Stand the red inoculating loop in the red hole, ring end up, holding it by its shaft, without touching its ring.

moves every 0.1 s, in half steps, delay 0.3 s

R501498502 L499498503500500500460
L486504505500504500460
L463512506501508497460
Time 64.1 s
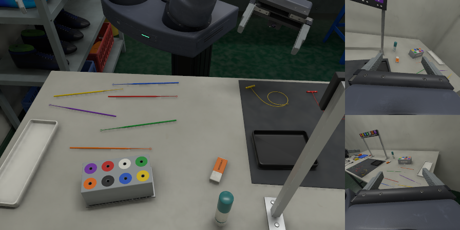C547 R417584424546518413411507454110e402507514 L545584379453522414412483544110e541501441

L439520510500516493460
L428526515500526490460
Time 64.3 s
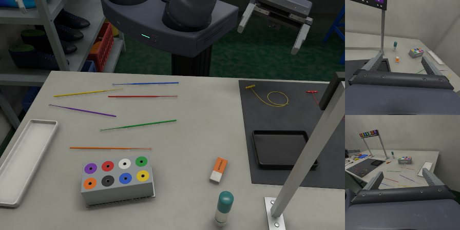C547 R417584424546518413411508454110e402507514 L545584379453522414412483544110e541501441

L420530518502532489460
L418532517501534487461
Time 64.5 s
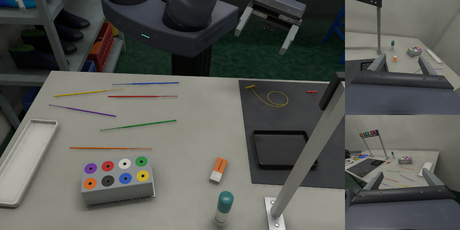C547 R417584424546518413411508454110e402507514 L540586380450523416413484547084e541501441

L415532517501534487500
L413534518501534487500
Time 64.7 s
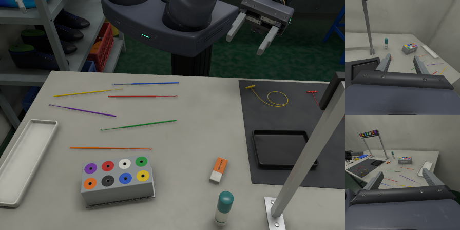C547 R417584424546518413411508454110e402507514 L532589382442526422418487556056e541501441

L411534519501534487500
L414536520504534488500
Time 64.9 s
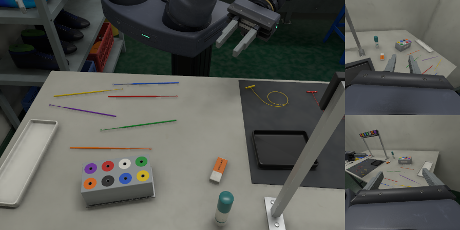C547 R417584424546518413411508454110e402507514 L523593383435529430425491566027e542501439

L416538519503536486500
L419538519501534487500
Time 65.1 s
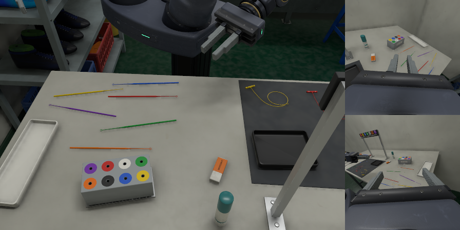C547 R417584424546518413411508454110e402507514 L516596384429531436431493573024e542502437

L419540519501534487500
L423542518501534487500
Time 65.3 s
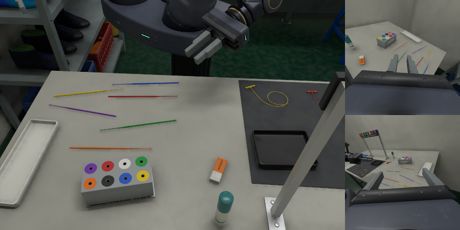C547 R417584424546518413411508454110e402507514 L504601387422536449443495582024e543503435

L430542518501534487500
L433542519501534487500
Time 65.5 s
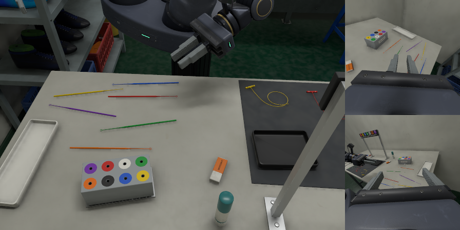C547 R417584424546518413411508454110e402507514 L495605389418540459454498589024e543505431

L441540516501534487500
L448540516501532487500
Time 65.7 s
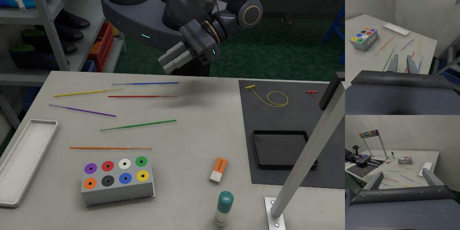C547 R417584424546518413411508454110e402507514 L487610390416544470466499594024e543507426

L457538512502530489500
L466534511502524492500
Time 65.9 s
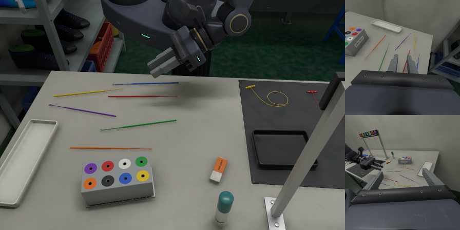C547 R417584424546518413411508454110e402507514 L481613391415547478475500597024e541509420

L474532508500518493500
L482528505
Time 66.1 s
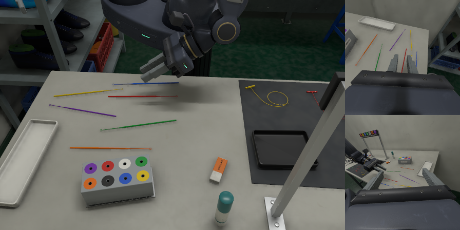C547 R417584424546518413411508454110e402507514 L474619393415552491490501599024e539512415

L488518503502504499500
L494510502
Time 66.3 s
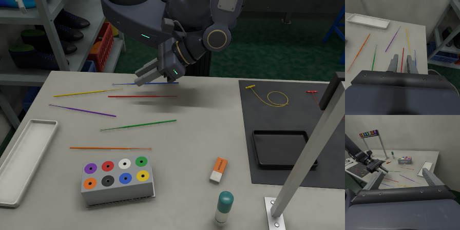C547 R417584424546518413411508454110e402507514 L471623394416555498498500600024e537515410

hold
hold
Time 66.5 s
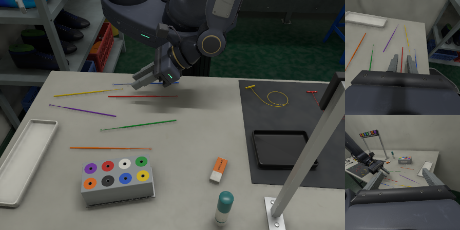C547 R417584424546518413411508454110e402507514 L469626394417556500501500600024e536517407

hold
hold
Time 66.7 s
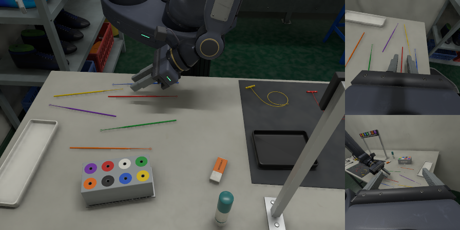C547 R417584424546518413411508454110e402507514 L468626394417556501501500600024e535518405

hold
L501498504
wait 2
L499500503500500500497
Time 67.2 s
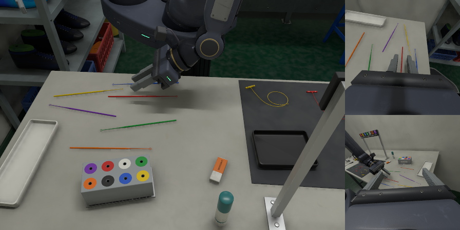C547 R417584424546518413411508454110e402507514 L469626394417556501501500600024e535518405

L492514503
L484528501497498499500
L483538500
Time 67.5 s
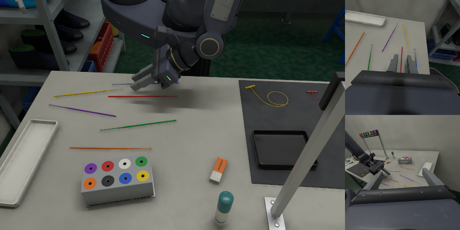C547 R417584424546518413411508454110e402507514 L469626395417556501501500600024e535518406

L489538502499500498497
L495532503500500500500e503534472
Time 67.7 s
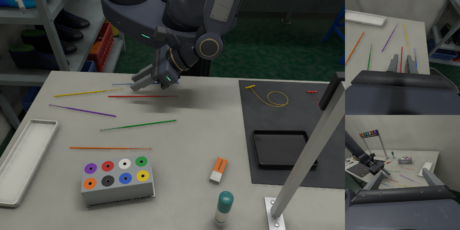C547 R417584424546518413411508454110e402507514 L468627395417556501501499600024e535519404

L498520501500500500497
hold
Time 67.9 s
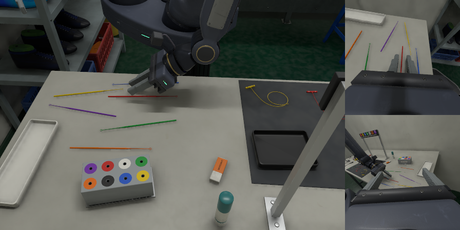C547 R417584424546518413411508454110e402507514 L466632395417556500500501600021e534523400

L501504502500500500497
hold
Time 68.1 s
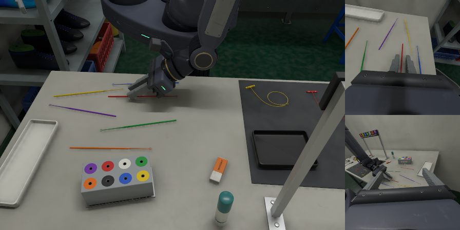C547 R417584424546518413411508454110e402507515 L465635395417556501501500600018e534527397

L502504499499498498497
hold
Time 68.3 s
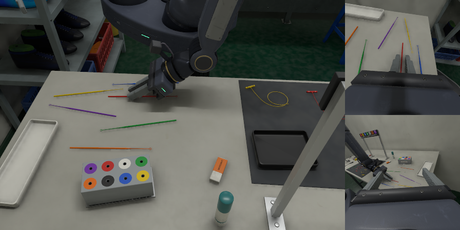C547 R417584424546518413411508454110e402507515 L465636395417556501501500600015e534528396

L501504497499500498497
hold
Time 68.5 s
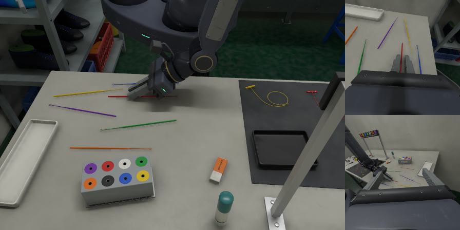C547 R417584424546518413411508454110e402507515 L465636395417555501501500600012e535528396

hold
L499504496499498498497
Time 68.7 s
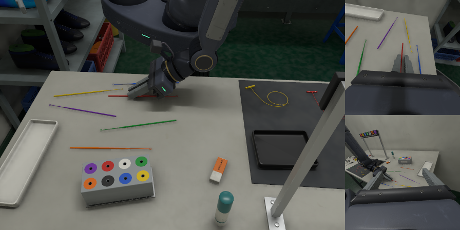C547 R417584424546518413411508454110e402507514 L465636395417555500500500600009e535528396

hold
L501504497
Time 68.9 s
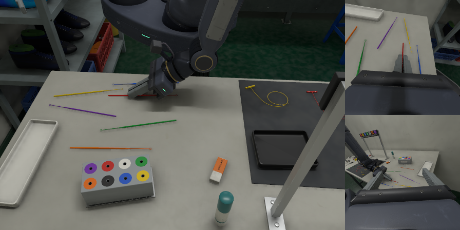C547 R417584424546518413411508454110e402507514 L465636396417555501501500600003e535528396

L501504497499498498507
hold
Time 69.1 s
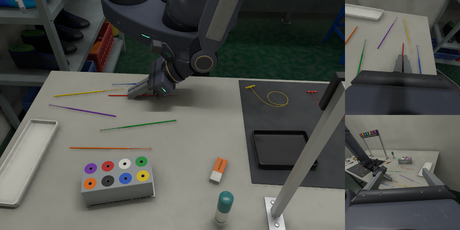C547 R417584424546518413411508454110e402507514 L465636395417555501501500600002e535528396

hold
L502492499
L502480499498500497500
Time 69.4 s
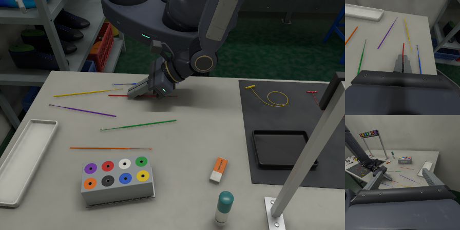C547 R417584424546518413411508454110e402507514 L465636395417555501501500600002e535528396

L501462497495504493507
L500450493493508490500
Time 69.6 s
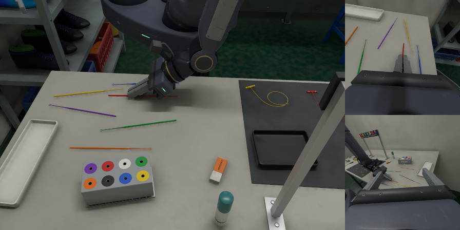C547 R417584424546518413411508454110e402507514 L465636395417555500501500600002e535528396

L500442486489512483500
R499500503 L501446477484516477500
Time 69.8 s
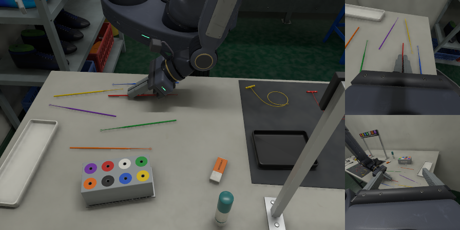C547 R416584424546518413411508454110e402507515 L465634395417556500500501600003e535526398

L501448470481518472500
L499452467481518472500
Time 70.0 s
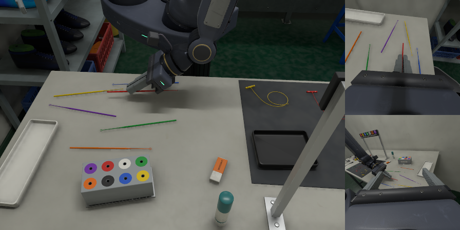C547 R417584424546518413411508454110e402507515 L465629394419559501503503600003e534520404

L499454462481518472500
L499458460481518472500
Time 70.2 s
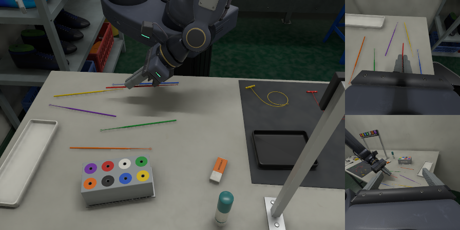C547 R417584424546518413411508454110e402507515 L465623391425566502510508599003e533513411

L500460457481518472500
L501464456483518471500
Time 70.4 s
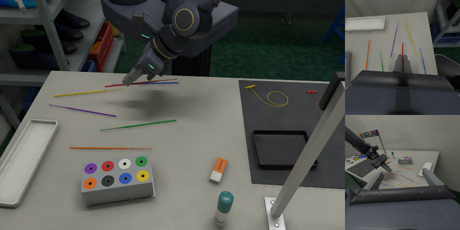C547 R416584424546518413411508454110e402507515 L465618388432573502517514597003e531508418

L502468453483518471500
L499470452481518472500
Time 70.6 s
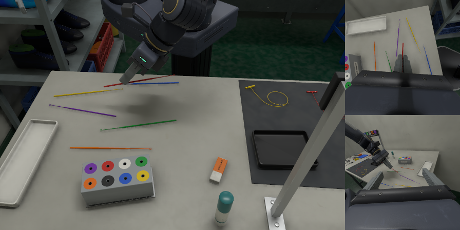C547 R416584424546518413411508454110e402507515 L465614383440580501526519595003e529506422

L498472451481518472500
L498474451482518474500
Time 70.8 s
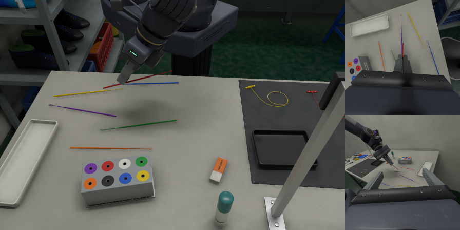C547 R416584424546518413411508454110e402507515 L465610378449586499534522591003e527504424

L500478450482518474500
L498480448481520472500
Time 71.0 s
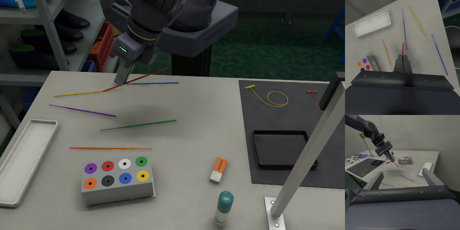C547 R416584424546518413411508454110e402507515 L465607373458591496543524587003e525504425

L497482449481520472500
L497484449481518472500
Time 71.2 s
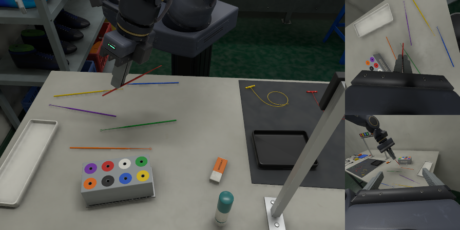C547 R416584424546518413411508454110e402507515 L464604367467594492551525582003e521504424

L498488451481518472500
L499490452481518472500
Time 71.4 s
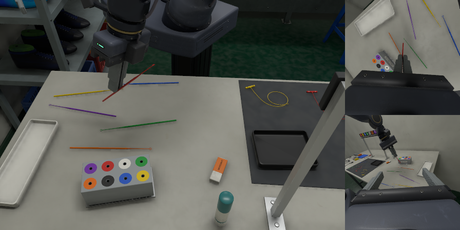C547 R416584424546518413411508454110e402507515 L464602362476596488559525577003e517504423

L497492453481518472500
L496496455479518473500
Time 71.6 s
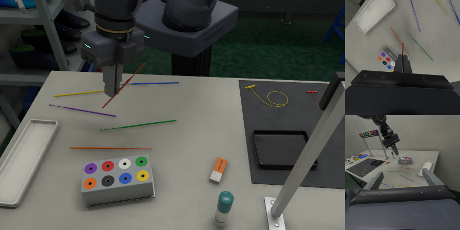C547 R416584424546518413411508454110e402507515 L464600356485597483567523571003e513505422

L495498457479518473500
L496500462481518472500
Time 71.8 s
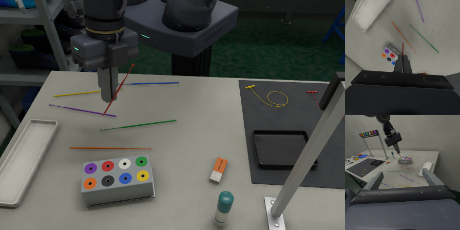C547 R416584424546518413411508454110e402507515 L464599350494597477574520564003e508506421

L497502463481518472500
L496504466482518474500
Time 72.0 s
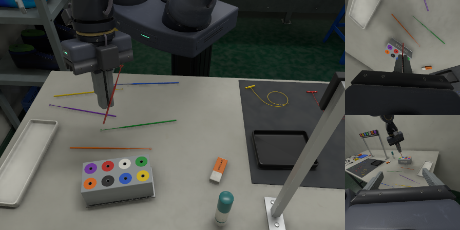C547 R416584424546518413411508454110e402507515 L463599345502595470580517558003e503508420

L497506471484516477500
L498508472488514482500
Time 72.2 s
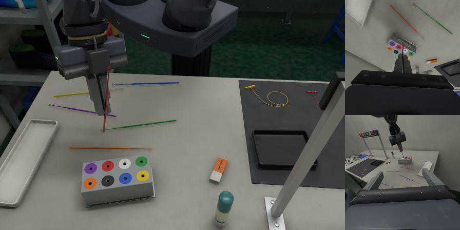C547 R416584424546518413411508454110e402507515 L462599341509592463585512551003e498509420

L502510474489508488500
L505510475493504493500
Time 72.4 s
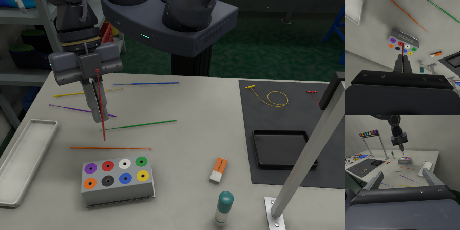C547 R416584424546518413411508454110e402507515 L462599338514589458588508546003e493511419

L503506483
L503502493
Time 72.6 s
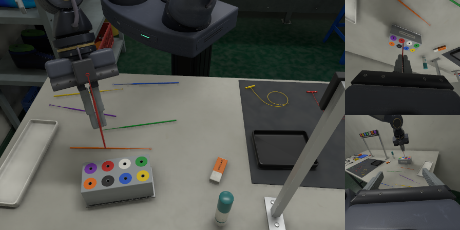C547 R416584424546518413411508454110e402507515 L461601334519585451592502540003e490513419

hold
hold
